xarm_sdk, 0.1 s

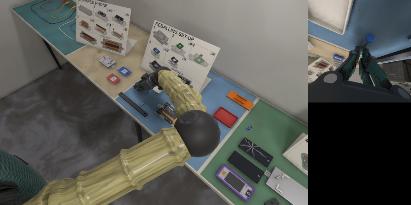R 804 -156 37, 3 67 -74, -100 5 1, 8. Base. Camera 218 -550 856, 52 26 -81, 44 -90 -1
arm.set_servo_cartesian([804.4, -156.4, 37.3, 179.6, 42.2, -92.9])
arm.set_gripper_position(64)
base.move(0.0, 0.0, 0.0)

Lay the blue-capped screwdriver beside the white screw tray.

arm.set_servo_cartesian([804.2, -157.2, 33.7, 179.6, 42.0, -93.0])
arm.set_gripper_position(43)
